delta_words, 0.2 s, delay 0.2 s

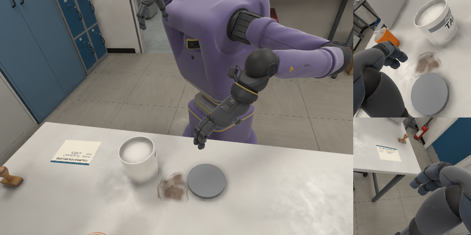R -105 255 834, 0 100 0, -85 0 -53, 83, tips 17 -11 104, 26 92 107, 7 92 107. L 76 426 403, 1 100 0, 85 -1 52, 83, tips 17 27 94, 26 -109 96, 7 -109 96. Camera 568, -6 66 75, 100 9 0

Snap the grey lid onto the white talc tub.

R right 0 tipaway 0 L left 31 down 71 near 38 tipaway 0t500500500i500500500m500500500
